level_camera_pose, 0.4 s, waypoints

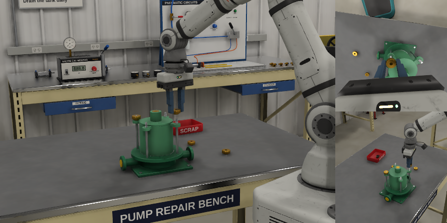R 19 340 1488, 1 100 0, -83 1 -55, 28. Camera 544, -1 23 97, 100 2 0
R505585622501600500417501445028

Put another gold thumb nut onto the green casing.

R505590622500600500417500444018
